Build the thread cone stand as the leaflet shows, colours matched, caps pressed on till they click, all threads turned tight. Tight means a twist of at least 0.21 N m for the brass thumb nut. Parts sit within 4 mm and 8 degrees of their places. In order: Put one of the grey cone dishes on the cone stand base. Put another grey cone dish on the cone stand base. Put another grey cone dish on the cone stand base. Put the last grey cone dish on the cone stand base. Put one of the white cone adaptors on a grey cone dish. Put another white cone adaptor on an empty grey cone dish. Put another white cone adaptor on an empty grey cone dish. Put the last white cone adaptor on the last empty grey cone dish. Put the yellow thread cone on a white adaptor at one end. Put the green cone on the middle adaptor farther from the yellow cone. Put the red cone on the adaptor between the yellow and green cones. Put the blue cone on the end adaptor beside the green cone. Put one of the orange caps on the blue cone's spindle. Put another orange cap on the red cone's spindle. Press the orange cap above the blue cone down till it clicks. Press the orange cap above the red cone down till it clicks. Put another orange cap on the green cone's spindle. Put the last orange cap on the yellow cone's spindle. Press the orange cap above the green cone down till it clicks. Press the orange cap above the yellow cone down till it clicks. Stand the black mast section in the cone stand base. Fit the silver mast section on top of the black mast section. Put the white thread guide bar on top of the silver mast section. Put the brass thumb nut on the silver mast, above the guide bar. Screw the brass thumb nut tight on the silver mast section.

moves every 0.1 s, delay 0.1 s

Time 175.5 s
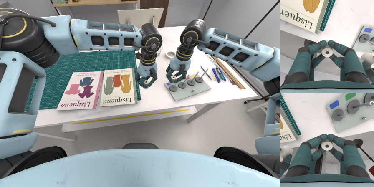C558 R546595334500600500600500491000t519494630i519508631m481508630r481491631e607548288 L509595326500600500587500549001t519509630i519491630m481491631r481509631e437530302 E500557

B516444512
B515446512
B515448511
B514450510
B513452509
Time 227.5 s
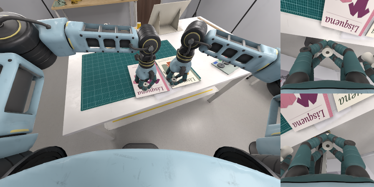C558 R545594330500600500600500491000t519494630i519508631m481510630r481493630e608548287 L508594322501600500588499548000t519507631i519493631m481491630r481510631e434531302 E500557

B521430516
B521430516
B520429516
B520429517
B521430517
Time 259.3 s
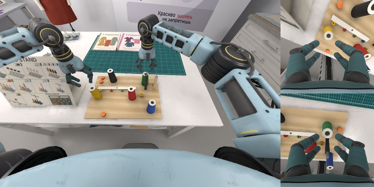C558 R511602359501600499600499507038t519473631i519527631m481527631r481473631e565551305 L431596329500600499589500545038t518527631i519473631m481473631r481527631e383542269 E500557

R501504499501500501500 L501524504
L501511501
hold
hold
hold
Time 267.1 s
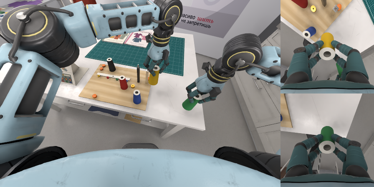C558 R564591302500600500600500490018t518483630i519517630m481517630r481482630e623545258 L520581335499600500587501549017t519517630i519484630m481481630r481517631e450528304 E500557

B478436547
B477435548
B476434548
B476434549
B477434548
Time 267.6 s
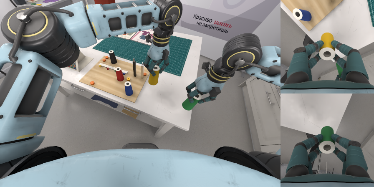C558 R564591302500600500600500490018t518483630i519517630m481517630r481482630e623545258 L520581335499600500587501549017t519517630i519484630m481481630r481517631e449528304 E500557

B477435547
B477437546
B478439545
B479442543
B480445541
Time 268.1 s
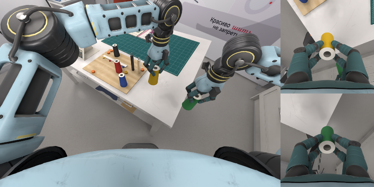C558 R564591303500600500600500490018t518483630i519517630m481517630r481482630e623545259 L520581335499600500587501549017t519517630i519484630m481481630r481517631e449528304 E500557

B481448538
B483452535
B484457532
B486462529
Ri501486495m501486495r501515494 B488467525
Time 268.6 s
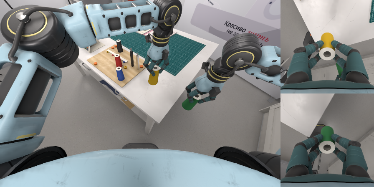C558 R563591303500600500600500490018t518483630i519517630m481517630r481482630e623545259 L520581335499600500587501549017t519517630i519484630m481481630r481517631e449528303 E500557

B490472520
B491478516
B493484512
B496490508
B498495504
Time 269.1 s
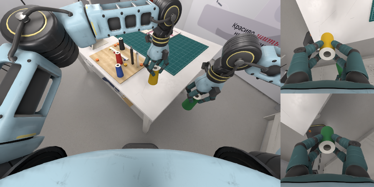C558 R563591303500600500600500490018t518483630i519517630m481517630r481482630e624545259 L519581335499600500587501549017t519517630i519484630m481481630r481517631e450528302 E500557

hold
B500497501
B501494502
B502490504
B502487506
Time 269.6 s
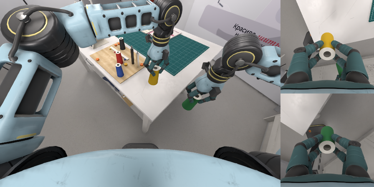C558 R564591302500600500600500491018t518483630i519517630m481517630r481482630e626545259 L520581335499600500587501549017t519517630i519484630m481481630r481517631e451528301 E500557

B502484507
B502482508
B503479509
B503476511
B503473512
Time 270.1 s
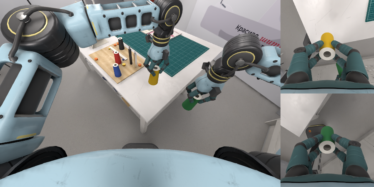C558 R564591302500600500600500490018t518483630i519517630m481517630r481482630e625545258 L520581335499600500587501549017t519517630i519484630m481481630r481517631e450528302 E500557

B504471512
B504469513
B505466515
B505463517
B505461517
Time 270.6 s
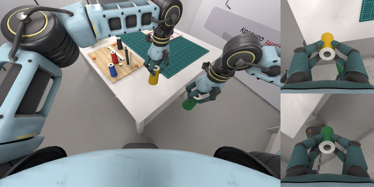C558 R564591303500600500600500490018t518483630i519517630m481517630r481482630e624545258 L520581335499600500587501549017t519517630i519484630m481481630r481517631e450528302 E500557

B505459518
B506456519
B507454520
B507452521
B507450522
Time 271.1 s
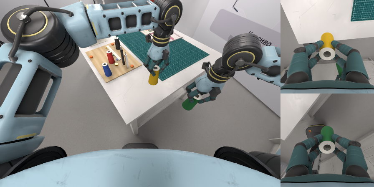C558 R564591303500600500600500490018t518483630i519517630m481517630r481482630e623545258 L520581335499600500587501549017t519517630i519484630m481481630r481517631e449528302 E500557

B507448523
B508446523
B508444524
B508443525
B508441526
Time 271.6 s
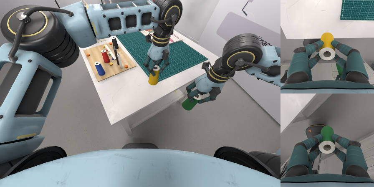C558 R564591303500600500600500490018t518483630i519517630m481517630r481482630e623545257 L520581335499600500587501549017t519517630i519484630m481481630r481517631e449528302 E500557

B509440526
B509438527
B509438527
B510436528
B510435528
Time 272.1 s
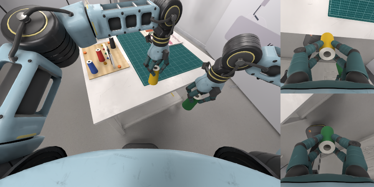C558 R564591303500600500600500490018t518483630i519517630m481517630r481482630e623545257 L520581335499600500587501549017t519517630i519484630m481481630r481517631e448528302 E500557

B510434529
B510434529
B510434529
B510433529
B510433530
